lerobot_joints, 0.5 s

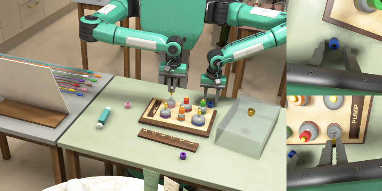R joints 93 11 -95 101 -89 85 -92, 493 62 117, 0 0 -100, 2 -100 0, 9. L joints 105 54 -124 131 81 -68 77, 417 239 41, 0 0 -100, 2 -100 0, 40. Torso joints 602. Base. Camera 1887 216 959, -83 -17 -53, -21 98 1
{"right_j1.pos": 92.7, "right_j2.pos": 11.1, "right_j3.pos": -95.0, "right_j4.pos": 100.9, "right_j5.pos": -88.5, "right_j6.pos": 85.0, "right_j7.pos": -91.7, "right_grip.pos": 8, "left_j1.pos": 104.8, "left_j2.pos": 54.0, "left_j3.pos": -124.2, "left_j4.pos": 131.2, "left_j5.pos": 81.4, "left_j6.pos": -67.8, "left_j7.pos": 77.4, "left_grip.pos": 36, "t1.pos": 601.9, "forward.pos": 0.0, "left.pos": 0.0, "turn_left.pos": 0.0}

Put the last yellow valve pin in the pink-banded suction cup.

{"right_j1.pos": 91.4, "right_j2.pos": 10.9, "right_j3.pos": -96.0, "right_j4.pos": 100.5, "right_j5.pos": -90.0, "right_j6.pos": 84.0, "right_j7.pos": -91.8, "right_grip.pos": 7, "left_j1.pos": 102.0, "left_j2.pos": 53.5, "left_j3.pos": -125.1, "left_j4.pos": 130.5, "left_j5.pos": 77.8, "left_j6.pos": -66.3, "left_j7.pos": 78.5, "left_grip.pos": 36, "t1.pos": 601.9, "forward.pos": 0.0, "left.pos": 0.0, "turn_left.pos": 0.0}
